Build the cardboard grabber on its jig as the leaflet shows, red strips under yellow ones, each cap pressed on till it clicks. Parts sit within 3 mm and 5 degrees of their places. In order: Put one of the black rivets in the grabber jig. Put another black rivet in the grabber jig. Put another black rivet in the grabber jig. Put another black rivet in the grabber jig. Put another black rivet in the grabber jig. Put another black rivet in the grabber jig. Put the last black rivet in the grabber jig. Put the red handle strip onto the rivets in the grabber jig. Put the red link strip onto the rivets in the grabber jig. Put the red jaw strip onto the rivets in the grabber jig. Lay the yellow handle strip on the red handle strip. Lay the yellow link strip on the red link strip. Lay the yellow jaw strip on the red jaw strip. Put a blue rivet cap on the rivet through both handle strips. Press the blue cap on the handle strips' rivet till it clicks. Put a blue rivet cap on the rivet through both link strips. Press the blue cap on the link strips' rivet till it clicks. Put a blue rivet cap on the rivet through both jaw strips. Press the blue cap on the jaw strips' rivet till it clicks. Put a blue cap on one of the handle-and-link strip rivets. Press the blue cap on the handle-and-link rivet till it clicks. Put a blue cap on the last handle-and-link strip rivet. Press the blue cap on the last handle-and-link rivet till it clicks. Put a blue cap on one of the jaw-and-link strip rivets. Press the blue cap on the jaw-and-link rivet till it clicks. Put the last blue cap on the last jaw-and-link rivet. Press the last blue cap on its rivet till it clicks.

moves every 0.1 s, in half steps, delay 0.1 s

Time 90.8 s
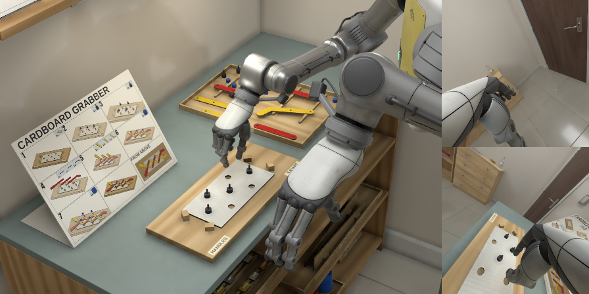C536 R496765607496600495428493431018t515527634i516576636m507547580r489543571e586715676 L522671432500600501571499570104t509510633i525388635m506387635r489387631e613632403

R506500556503538501500
R505500554502540499500
R505500554500540500500
R508500555501540502500
R507500553501540502500
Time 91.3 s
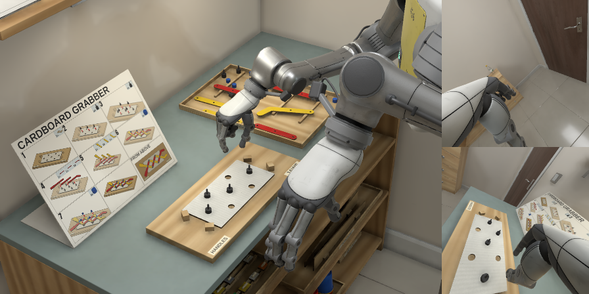C536 R497765622495600497408494460018t515527634i516575636m507547580r489543571e600720673 L522671432500600501571499570104t509510633i525388635m506387635r489387631e613632403

R506500556502540499500
R505500554502540499500
R505500554502540499500
R505500554502540499500
R505498554501538502500
